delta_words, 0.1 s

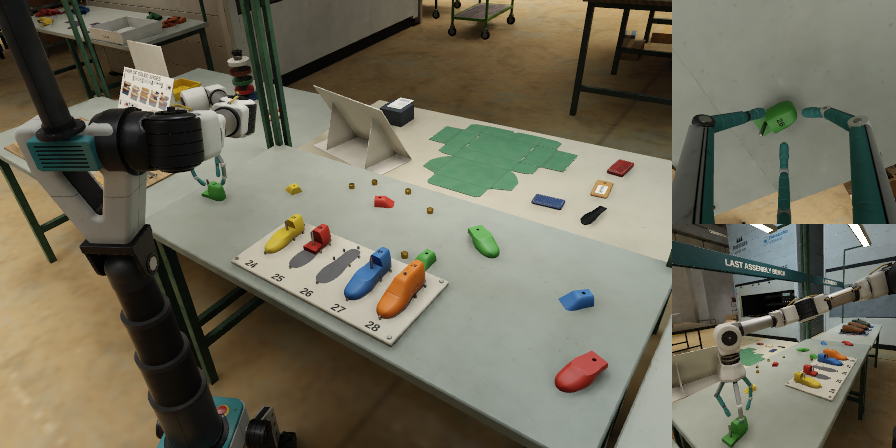R -514 878 1610, 0 100 0, -13 0 -99, 64, tips 0 -39 199, 33 19 200, -33 19 199. Base. Camera 954, -5 57 82, 100 10 0

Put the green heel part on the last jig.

R down 27 away 1 tipaway 0 open 1t500500501i500500500m500500500 B500500500
